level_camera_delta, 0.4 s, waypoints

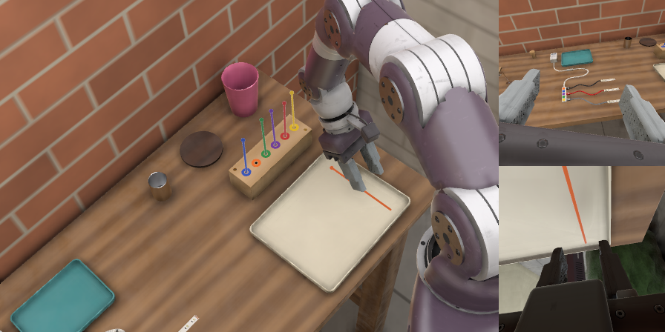R 132 1033 650, 36 86 -36, 70 1 72, 40. L -62 797 89, -64 29 71, 77 27 58, 94. Camera 1098, -7 83 55, 100 8 0

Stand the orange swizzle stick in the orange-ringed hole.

R500508499499498497500 L500500500500500500500
